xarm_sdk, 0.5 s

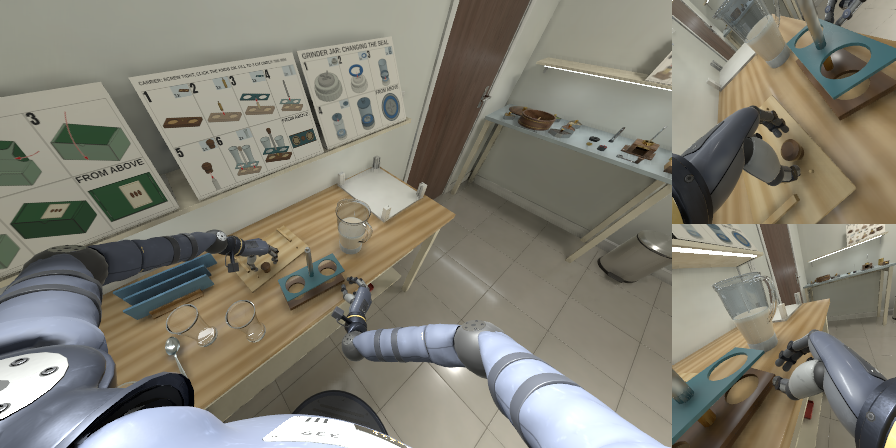R 505 51 44, 65 56 -52, 74 -62 25, 14, tips 15 32 125, 23 61 126, 6 61 126, -10 40 66, -21 39 60. L 521 368 50, 0 0 -100, -70 72 0, 55, tips 15 -11 125, 24 -82 125, 6 -82 125, -10 -40 66, -21 -39 60. Base. Head 11 48. Camera 128 16 777, 66 13 -74, 20 -98 0
right.set_servo_cartesian([504.6, 50.6, 43.6, 154.0, -54.9, 71.8])
right.set_gripper_position(123)
right.move_thumb(14.8, 32.3, 124.6)
right.move_index(23.4, 61.2, 125.5)
right.move_middle(6.4, 61.2, 125.7)
right.move_ring(-9.7, 39.9, 65.9)
right.move_little(-21.3, 38.9, 59.6)
left.set_servo_cartesian([520.9, 368.3, 50.3, 180.0, -0.2, -135.8])
left.set_gripper_position(491)
left.move_thumb(15.0, -11.4, 124.6)
left.move_index(23.7, -81.8, 125.5)
left.move_middle(6.0, -81.9, 125.2)
left.move_ring(-9.8, -40.0, 66.3)
left.move_little(-21.0, -38.7, 59.8)
base.move(0.0, 0.0, 0.0)
head.move(11.4, 47.8)

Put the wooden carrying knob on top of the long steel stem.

right.set_servo_cartesian([504.4, 50.7, 43.5, 154.0, -54.9, 71.8])
right.set_gripper_position(127)
right.move_thumb(14.4, 31.9, 124.4)
right.move_index(23.4, 61.4, 125.6)
right.move_middle(6.4, 60.9, 125.4)
right.move_ring(-9.8, 40.1, 65.9)
right.move_little(-21.0, 39.0, 59.5)
left.set_servo_cartesian([520.8, 368.5, 43.6, 180.0, -0.1, -135.8])
left.set_gripper_position(432)
left.move_thumb(15.0, -15.9, 124.6)
left.move_index(23.7, -77.8, 125.5)
left.move_middle(6.0, -77.9, 125.2)
left.move_ring(-9.9, -40.2, 65.6)
left.move_little(-21.2, -39.2, 59.4)
